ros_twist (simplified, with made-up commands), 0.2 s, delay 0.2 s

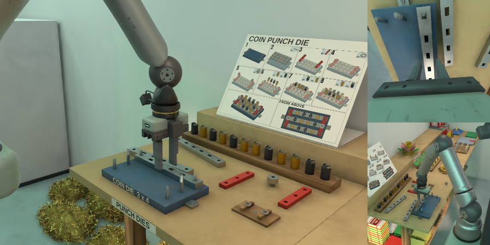R 426 -241 49, 0 0 -100, 100 -1 0, 36. Base. Camera -116 -861 405, 67 69 -29, 72 -69 1

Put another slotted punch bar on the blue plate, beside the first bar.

twist: {linear: {x: 0.158, y: 0.056, z: 0.039}, angular: {x: 0.00, y: -0.01, z: -0.17}}
gripper: {position: 0.036}
cmd_vel: {linear: {x: 0.000, y: 0.000}, angular: {z: 0.00}}
